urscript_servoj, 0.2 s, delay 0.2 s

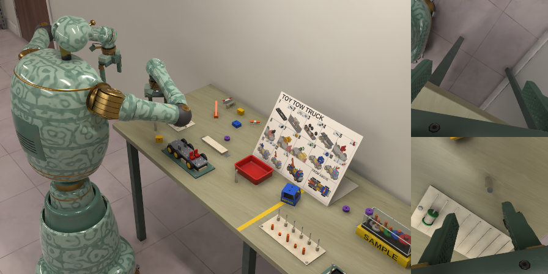R joints 70 24 -64 105 120 -141 85, 461 -95 108, -1 -2 -100, -64 77 -1, 54. L joints 97 52 -90 109 123 -108 13, 479 244 151, 0 0 -100, 98 19 0, 110. Torso joints 277. Base. Camera -928 -1592 1410, 61 54 -58, 66 -75 0
servoj([1.2153, 0.4174, -1.1096, 1.8310, 2.0935, -2.4551, 1.4877]) # right
rq_move(130) # right
servoj([1.7004, 0.9026, -1.5667, 1.8979, 2.1390, -1.8880, 0.2213]) # left
rq_move(0) # left
set_torso([0.277])
set_base([0.000, 0.000, 0.0000])

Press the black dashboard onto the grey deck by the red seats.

servoj([1.1958, 0.1438, -1.1084, 1.5337, 1.8917, -2.3999, 1.1675]) # right
servoj([1.7028, 0.9033, -1.5660, 1.8995, 2.1413, -1.8888, 0.2225]) # left
set_base([0.000, 0.000, -0.0003])
